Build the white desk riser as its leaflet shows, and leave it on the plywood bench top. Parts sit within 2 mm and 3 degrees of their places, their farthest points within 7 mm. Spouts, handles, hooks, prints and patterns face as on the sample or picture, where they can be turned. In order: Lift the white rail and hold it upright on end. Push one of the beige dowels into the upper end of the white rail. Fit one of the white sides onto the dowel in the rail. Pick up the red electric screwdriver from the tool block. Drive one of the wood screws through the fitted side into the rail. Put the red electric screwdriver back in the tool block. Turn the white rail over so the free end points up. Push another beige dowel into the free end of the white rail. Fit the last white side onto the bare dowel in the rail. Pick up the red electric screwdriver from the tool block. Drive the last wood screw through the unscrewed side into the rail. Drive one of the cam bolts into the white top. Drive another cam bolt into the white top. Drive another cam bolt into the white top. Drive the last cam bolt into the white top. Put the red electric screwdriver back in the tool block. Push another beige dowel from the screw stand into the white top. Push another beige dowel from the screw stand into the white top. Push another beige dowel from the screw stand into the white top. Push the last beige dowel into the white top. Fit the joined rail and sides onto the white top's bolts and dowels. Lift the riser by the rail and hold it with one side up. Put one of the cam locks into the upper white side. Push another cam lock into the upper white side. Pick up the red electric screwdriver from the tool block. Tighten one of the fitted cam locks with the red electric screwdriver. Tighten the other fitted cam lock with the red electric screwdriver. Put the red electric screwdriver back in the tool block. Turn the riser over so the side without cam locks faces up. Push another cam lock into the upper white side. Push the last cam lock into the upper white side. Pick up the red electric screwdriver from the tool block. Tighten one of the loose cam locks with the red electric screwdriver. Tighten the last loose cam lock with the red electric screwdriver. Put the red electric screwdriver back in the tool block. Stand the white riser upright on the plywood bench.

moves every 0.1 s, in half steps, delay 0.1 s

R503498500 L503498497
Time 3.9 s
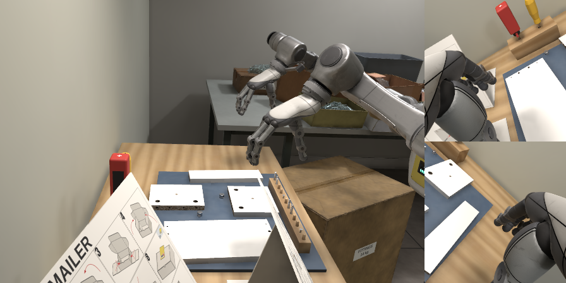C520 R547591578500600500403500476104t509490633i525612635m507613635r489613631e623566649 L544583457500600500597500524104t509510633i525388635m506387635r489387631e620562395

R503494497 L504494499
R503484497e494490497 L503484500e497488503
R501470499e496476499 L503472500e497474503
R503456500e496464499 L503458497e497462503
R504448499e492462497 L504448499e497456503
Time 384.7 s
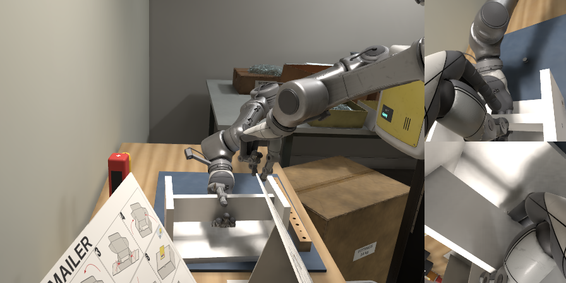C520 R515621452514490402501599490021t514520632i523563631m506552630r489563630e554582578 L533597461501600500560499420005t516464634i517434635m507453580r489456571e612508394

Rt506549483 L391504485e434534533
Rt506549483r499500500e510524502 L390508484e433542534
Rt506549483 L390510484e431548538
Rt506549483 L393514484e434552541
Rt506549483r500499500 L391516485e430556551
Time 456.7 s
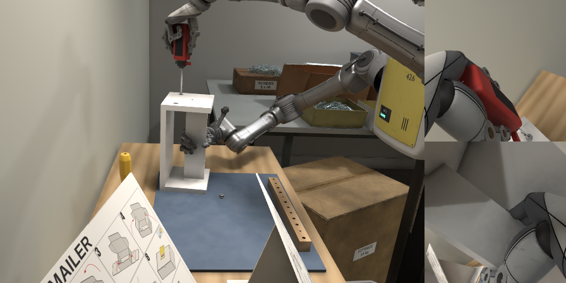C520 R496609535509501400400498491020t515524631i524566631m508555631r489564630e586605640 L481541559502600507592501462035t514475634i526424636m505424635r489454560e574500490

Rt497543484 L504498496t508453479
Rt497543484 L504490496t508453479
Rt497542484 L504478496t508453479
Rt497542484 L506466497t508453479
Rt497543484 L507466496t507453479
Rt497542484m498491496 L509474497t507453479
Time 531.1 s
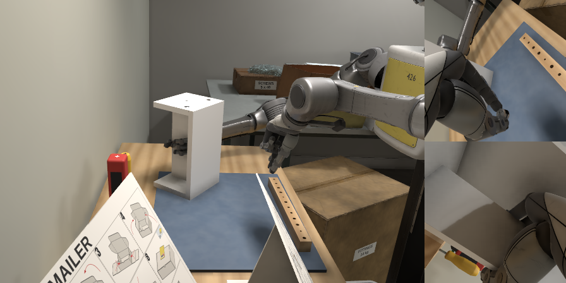C520 R478614536432503426574502432019t515525631i524566631m505555630r489564631e573604619 L544593479475597497506498400002t516462635i517437636m507452570r489455562e608537388

Rt493542484 L469404552500522500500
Rt493542484 L468406553501522499500
Rt493542484 L468408553500520497500
Rt493542485 L465420559499520499500
Rt493542485 L462438567500522500500
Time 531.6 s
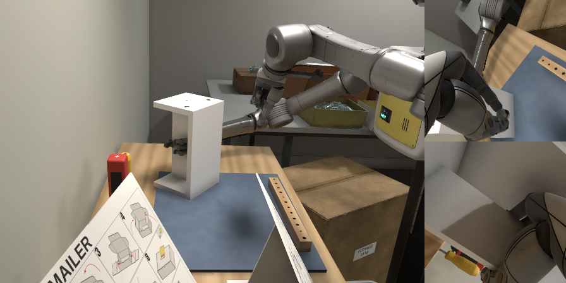C520 R478614536432503426574502432019t515525631i524566631m505555630r489565631e573605619 L536569492476597501486498401002t516462635i517437636m507452570r489455562e593529401

Rt493542484 L453462578500522500500e428492578
Rt493542484 L447484587501520501500e425494592
Rt493542484 L445496592500520503500
Rt493542485 L444500595500522503500
Rt493542484 L443500594499522501500
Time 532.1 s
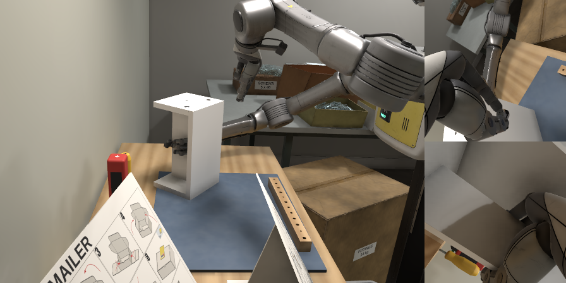C520 R478614536432503426574502432019t515525631i524566631m505555630r489565631e573605619 L523562514477597506467498406002t516462635i517437636m507452570r489455562e574528425

Rt493542484 L443500594499520501500
Rt493542484 L443500594500520503500e454504628
Rt493542484 L445498592500520503500e464502635
Rt493542484 L452506580501518501500e475502627
Rt493542484 L464516560501512501500
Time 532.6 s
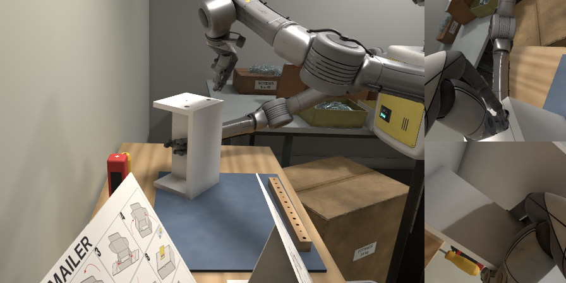C520 R478614536432503426574502432019t515525631i524566631m505555630r489565631e573604619 L509562537478597510451498413002t516462635i517437636m507452570r489455562e564529451

Rt493542484 L477520534500508503500
Rt493542484 L491518511
Rt493542484 L499512499
Rt493542484 L501506496
Rt493542484
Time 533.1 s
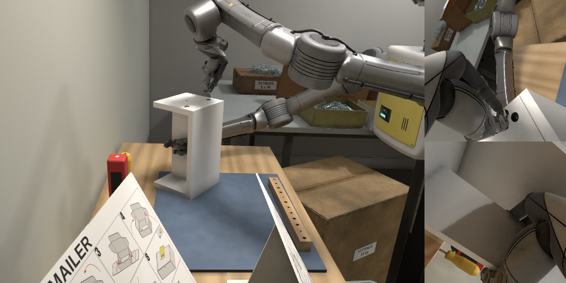C520 R478614536432503426574502432019t515525631i524566631m505555630r489565631e573604619 L504566546479597511445498417002t516462635i517437636m507452570r489455562e562530465

Rt493542484
Rt493542484
Rt493542484r501498499
Rt493542484
Rt493542484r500497499 L504498496
Rt493542484 L506498494
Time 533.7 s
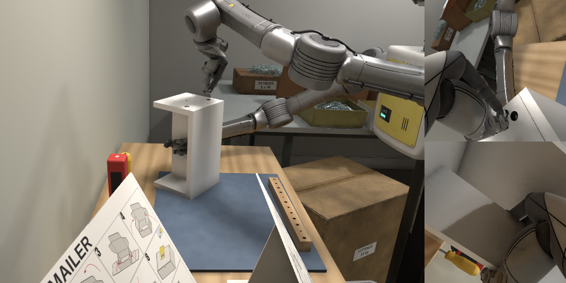C520 R478614536432503426574502432019t515525631i524566631m505555630r489564630e573604619 L504566546478597511445497417002t516462635i517437636m507452570r489455562e562531465

Rt493542484
Rt493542484r500497500
Rt493542484
Rt493542484r500498500 L501500499
Rt493542484r500501500 L501504499
Rt493542484 L501508499501500499500
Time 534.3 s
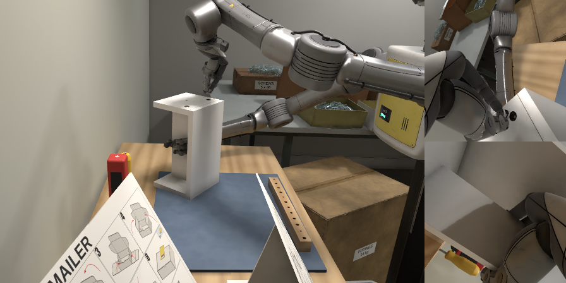C520 R478614536432503426574502432019t515525631i524566631m505555630r489564631e573604619 L504567545478597511445497417002t516462635i517437636m507452570r489455562e562531465

Rt493542484r500498500 L503514500503500497500
Rt493542485r500494498 L501520501503500497500
Rt493542485r500495498 L501520501503500497500
Rt493542484r500499500 L503516500
Rt493542484r500499500 L503510497
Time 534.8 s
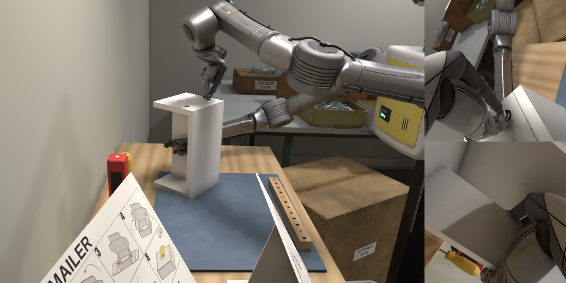C520 R478614536432503426574502432019t515525631i524566631m505555630r489564630e573604619 L504571546481597513445501416002t516462635i517437636m507452570r489455562e562534465

Rt493542484i499487496r500498500 L503506497
Rt493542485 L503504497
Rt493542485i499487497 L501506499
Rt493542484r500499500
Rt493542485
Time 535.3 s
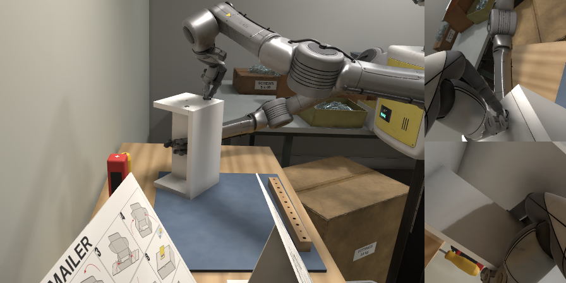C520 R478614536432503426574502432020t515525631i523566631m505555630r489565631e573604619 L504572546481597514445501417002t516462635i517437636m507452570r489455562e562535465

Rt493542485i499486496
Rt493542485
Rt493542485 Lt501494498i501506498
Rt493542485 L503504497t500498499i500502499
Rt493542485 L503502497t500501500i500499500
Rt493542485 L501500496
Rt493542485 Li500498500
Rt493542485 L501498499t500501500
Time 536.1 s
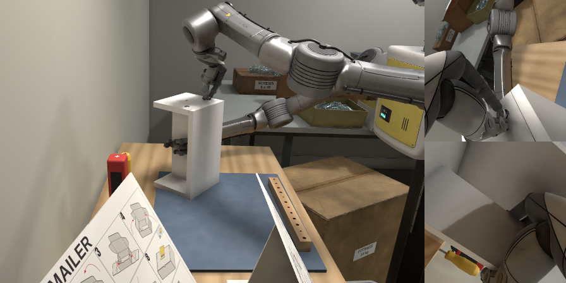C520 R478614536432503426574502432020t515525631i523566631m505555630r489565631e573604619 L504572546481597513445501416004t516464635i517436636m507452570r489455562e562535465

Rt493542485m501493498r501498499 Lt500502500i500497500
Rt493542485 Lt499506500i499493500m500500502r500501502
Rt493542485m500494498r500497499 Lt499504500m500501505r500501505
Rt493542485m499494498r500496499 Li499496500m500500505r500501506
Rt493542485 L503498497i499500500m499501507r500501506
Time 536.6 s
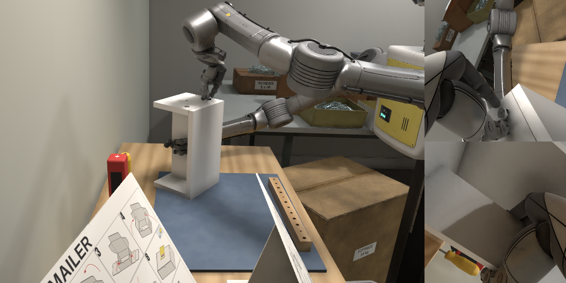C520 R478614536432503426574501432020t515525631i523566631m507556632r489564630e573604619 L503572546481597513445501417012t515469635i516429635m507452574r489456567e562535465

Rt493542485m499493497 L503496497i500501500
Rt493542485r500498500 L503490497m500501504
Rt493542485m500492496 L503482497m500500502r500500501
Rt493542485m500492496 L497478489i500501500
Rt493542485m500493497r500499500 L493480479501500501500
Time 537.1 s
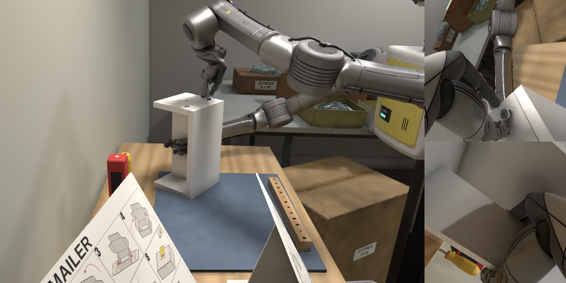C520 R478614536432503426574501432020t515525631i523566631m507555631r489564631e573604619 L503569546481597513445500417012t515469635i516429636m507453580r489456571e562533465

Rt493542485m499495498 L492492474
Rt493542485 L493502479
Rt493542485m499494498r500498499 L497510489e503500500
Rt493541485m500493497r500497499 L501514496e501502501
Rt493541485 L503514497
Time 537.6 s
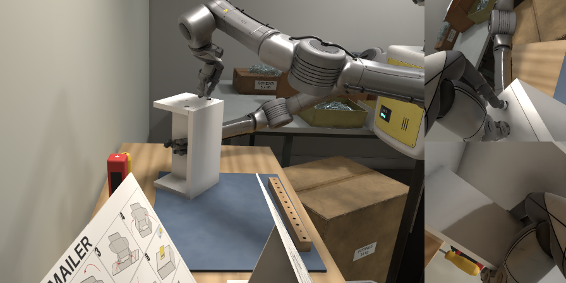C520 R478614536432503426574501432020t515525631i523566631m506555631r489565631e573604619 L501569542480597514445501417011t515469635i516430636m507453580r489456571e562533463

Rt493541485r500496499 L503516497
Rt493541485m499494498 L503514497
Rt493541485r500497500 L503512497
Rt493541485r500498500
Rt493541485m499493497r500499500 L500510497499500501500
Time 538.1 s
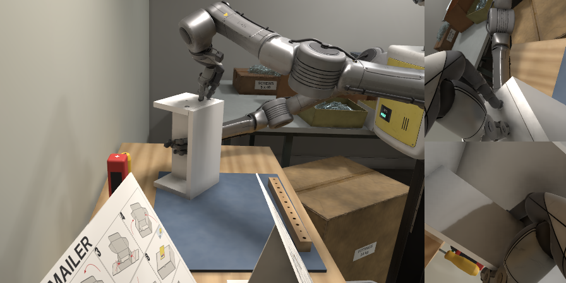C520 R478614536432503426574501432020t515525631i523566631m507555631r489564631e573604619 L501572542480597514445501417011t515469635i516430635m507453580r489456571e562535462

Rt493541485r500499500
Rt493541485
Rt493541485
Rt493541485 L500504497
Rt493541485 L500498497
Rt493541485 L501484499
Rt493541485 L503470497
Rt493541485 L504466499
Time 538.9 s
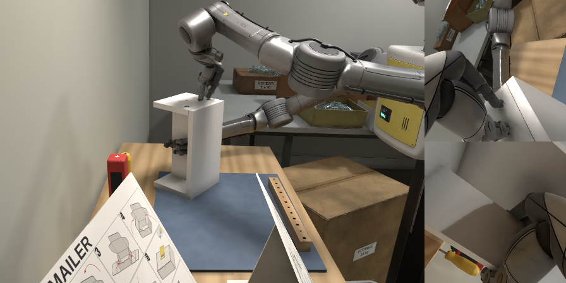C520 R478614536432503426574501432020t515525631i523566631m506555631r489565631e573604619 L501570542480597514445500417011t515469635i516430636m507453580r489456571e562533463

Rt493541485 L503474497
Rt493541485r500498499 L503486497
Rt493541485
Rt493541485r500497499
Rt493541485r500496499
Rt493541485
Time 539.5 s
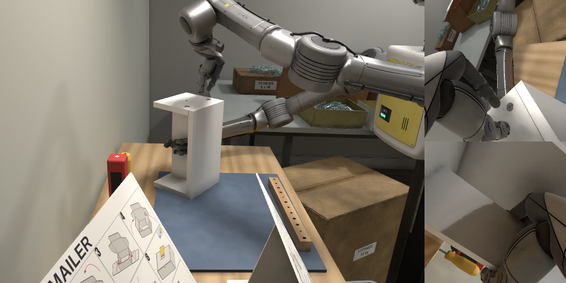C520 R478614536432503426574501432020t515525631i523566631m506555631r489564630e573604619 L501566542480597514445500417011t515469635i516430636m507453580r489456571e562531464

Rt493541485m499492497 Lt499503500i500495501m500500504
Rt493541485r500498500 Lt497515502i500482503m499498520
Rt493541485 Lt495529501i502470501m498477543
Rt493541485m500491496r500499500 Lt495534498i505468498m499451548
Rt493541485r500499500 Lt496526497i509477497m499439532
Rt493541485 Lm502461510
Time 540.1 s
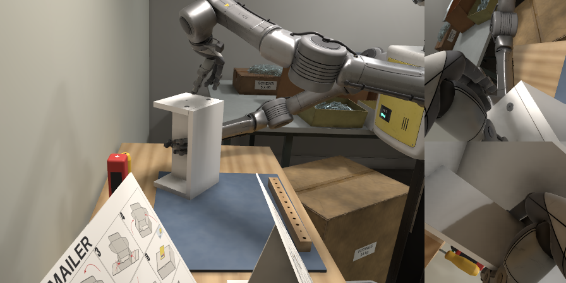C520 R478614536432503426574502432020t515525631i523566631m506555631r489565631e573604619 L501566542480597514445500417089t510505634i522391636m505408635r489456571e562531464

Rt493541485m500492496 Li504496499m502480500
Rt493541485
Rt493541485m500493497
Rt493541485m500494498 L503498497500498500500t501496501i500501500m500502500
Rt493541485 L499498493501494499500t501492501i500505500m500506500
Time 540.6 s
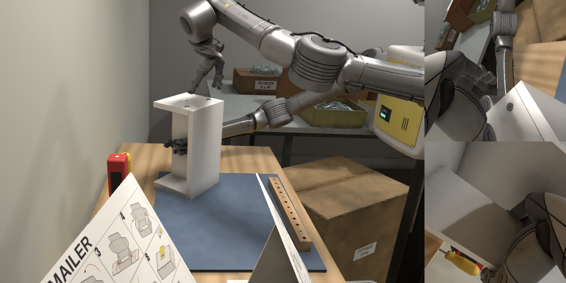C520 R478614536432503426574501432020t515525631i523566631m507555631r489565631e573604619 L501566542480597513445500416104t509509633i526388635m507389635r489456571e562531464

Rt493541485r500498499 L495498486501490499500t502490501i500508500m500509500
Rt493541485 L486498471503480497500t502489500i500509500m500511500
Rt493541485r500497499 L480498459504472496500t502490500i500509500m500511500
Rt493541485r500495499 L474500450503464494500t502491500i500510500m500511500
Rt493541485 L473498449503462494500t501495500i500505500m500505500e506498461
